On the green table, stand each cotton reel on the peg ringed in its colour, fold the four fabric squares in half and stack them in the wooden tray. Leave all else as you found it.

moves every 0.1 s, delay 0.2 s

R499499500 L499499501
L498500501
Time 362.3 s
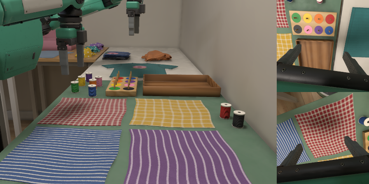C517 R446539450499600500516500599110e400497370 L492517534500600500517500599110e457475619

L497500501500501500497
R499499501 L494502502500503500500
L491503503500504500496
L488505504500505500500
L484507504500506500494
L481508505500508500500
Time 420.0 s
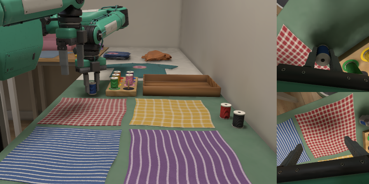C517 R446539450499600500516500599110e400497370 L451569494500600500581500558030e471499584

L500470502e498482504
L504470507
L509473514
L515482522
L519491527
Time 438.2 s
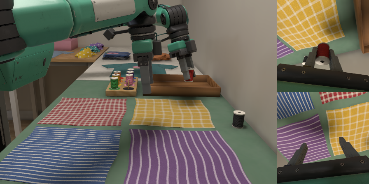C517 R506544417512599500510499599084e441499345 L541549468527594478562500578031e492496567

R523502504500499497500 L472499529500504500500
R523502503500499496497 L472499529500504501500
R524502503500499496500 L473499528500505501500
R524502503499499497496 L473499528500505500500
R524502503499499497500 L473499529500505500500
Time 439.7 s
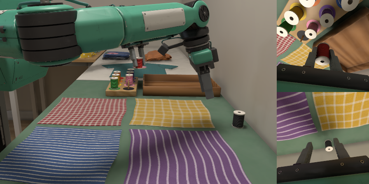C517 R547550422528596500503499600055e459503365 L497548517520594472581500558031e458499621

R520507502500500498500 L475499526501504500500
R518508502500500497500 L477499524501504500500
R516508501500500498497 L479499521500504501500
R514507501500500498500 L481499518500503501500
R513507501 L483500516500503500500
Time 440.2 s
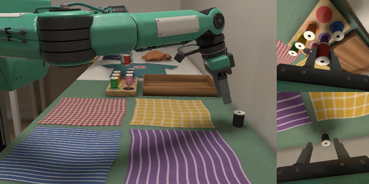C517 R560555423532595499502500600055e464505373 L483548532518594471586499551031e438503634

R510506500 L486503513
R508504500 L489505510500501500500
R506503500501500499500 L493507505501501500500
R505503500 L497508502
R503501499500500499500 L499506500
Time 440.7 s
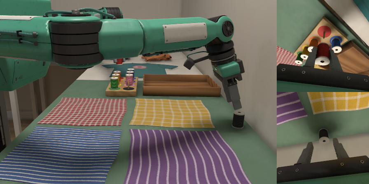C517 R567559424533594499502500600052e467508380 L475549541516594469588500547031e423506640

R501500500 L499504499
L499501499
hold
hold
hold
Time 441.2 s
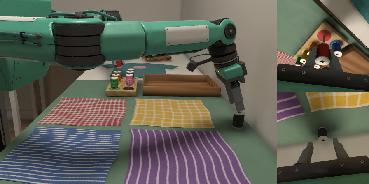C517 R569560424534594499502500600052e467508381 L475553542516594470589500546031e422506640

L499499499
R498498498 L499499498
L499499497
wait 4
L499500500
L499501499
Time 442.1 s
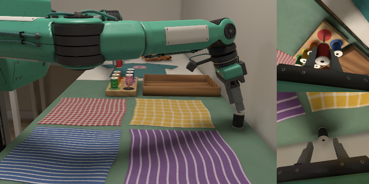C517 R569560424534594499502500600052e467508381 L475553541516594470589500546031e423506640

L499502499
L499503499
L499504499
L499504499
L499504499
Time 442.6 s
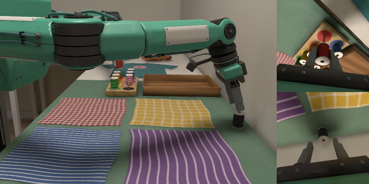C517 R569560424534594499502500600052e467508381 L475554541516594470589500546031e423506640

L499505499
L499505499
L499504500
L499504500
L499505499
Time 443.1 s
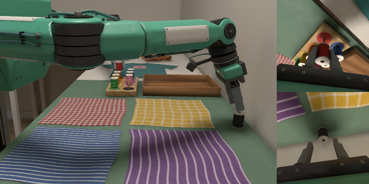C517 R569560424534594499502500600052e467508381 L475557541516594470589500546031e423507640

L499505499
L499504499
L499504499
L499504500
L499505500
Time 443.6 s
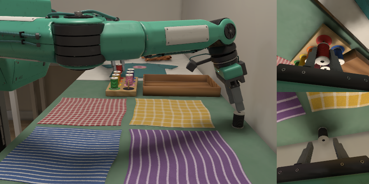C517 R569560424534594499502500600052e467508381 L475561541516594470589500546031e423507640

L499505499
L499505499
L499504499
L499504500
L499504500
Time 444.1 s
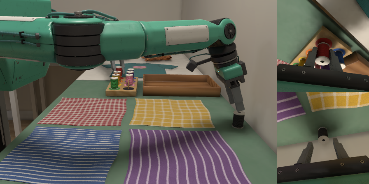C517 R569560424534594499502500600052e467508381 L475564541516594470589500546031e423508640

L499503499
L499502499
hold
hold
L499500499500500500515
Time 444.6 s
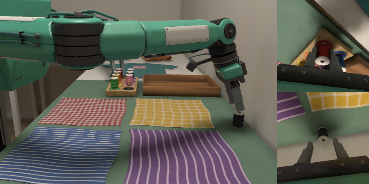C517 R569560424534594499502500600052e467508381 L475566541516594470589500546031e423508640

hold
hold
hold
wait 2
R500500500 L499496500
R501502500 L499493500
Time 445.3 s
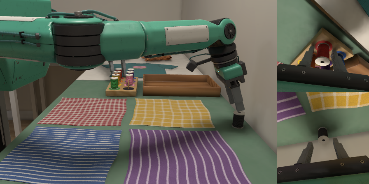C517 R569560424534594499502500600052e467508381 L475566541516594470589500546046e423508640

R502506500 L499489499
R503510500500500500497 L499485499
R504512500 L499480499
R504512500 L500475499
R503512499 L501470499500501500500
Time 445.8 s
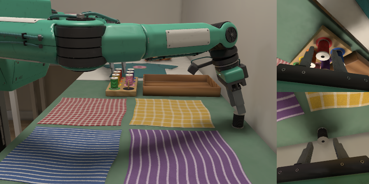C517 R570562424534594499502500600049e468510382 L475562541516594470589500546046e423507640

R502512499 L504468498501502500500
R501512500 L513473497502503501500e520490493
R501512499 L522481496503504501500e528487489
R500509499 L526489496505506501500e532490488
R499505499 L527494496505506501500
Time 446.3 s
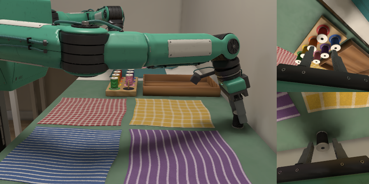C517 R572570424534594499502500600049e469513385 L478547540514595471590500544046e427504638

L528496495505506501500
R499499499500500500494 L528497496505507501503
L529496495505507501500
L529496495505506500500
R498499499500500500494 L528496496505506500500
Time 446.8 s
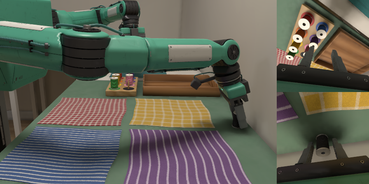C517 R573573424534594499502500600049e469515386 L494543538509597478595499532049e444500631

L528496496505506501500e526492481
R499498500500500500494 L528496496505506501500e525490480
L528496496505507501500
R499499500500500499494 L528496496505507501500
L529496495505506500500
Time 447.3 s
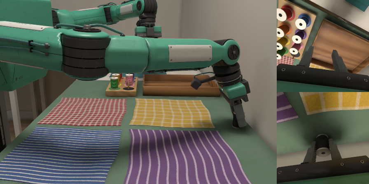C517 R573573424534594499502500600031e469515386 L510542536504599486598498520049e457496621

R498499499500500500494 L528496495505506500500
L526496496504506501500
L522496497504505501500
L519497497503504500500
L515497497503504500500
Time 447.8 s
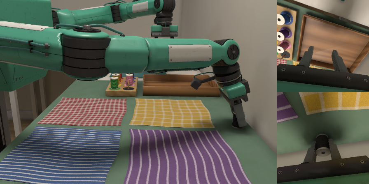C517 R573573424534594499502500600030e469515386 L527540533501600495600500508049e469494610

R499499499 L511497498
L507498498501502499500
L504499499501501499500
L502498499e503495495
L500498499e502497497
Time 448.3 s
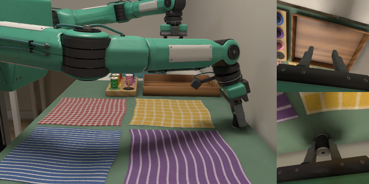C517 R573573424534594499502500600030e469515386 L535539532500600499600500501049e474493604

Le503501497
hold
hold
R498497500
R498495500
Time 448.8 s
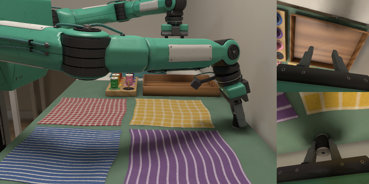C517 R573573424534594499502500600030e469514386 L536539532500600500600500501049e475492603

R498491499
R497487499
R497483500
R496480500
R495476501
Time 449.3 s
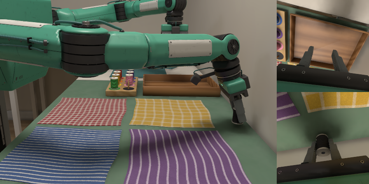C517 R572568424534594499502500600030e469513385 L536539532500600500600500501049e474492603

R493473502
R489473506500502500500
R484474510501504500500
R478482516501505500500
R474491521500507500500
